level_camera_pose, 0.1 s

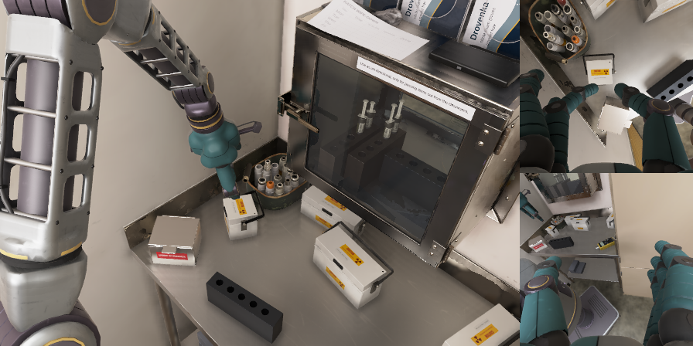R 63 727 -120, 48 40 78, 79 18 -58, 202, tips 0 -119 232, 37 116 235, 0 116 235, -37 116 235. L -67 869 896, 22 97 11, 19 7 -98, 36, tips 0 33 232, 37 -139 224, 0 -31 235, -37 -125 231. Camera 1106, 1 68 73, 100 -1 0
R516682220548540578579518442202t500500500i500500500m500500500r500500500 L483717474522597511519507402036t500500500i500500500m500500500r500500500

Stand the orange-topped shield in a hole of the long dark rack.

L491723486520597510513508401036m500500501
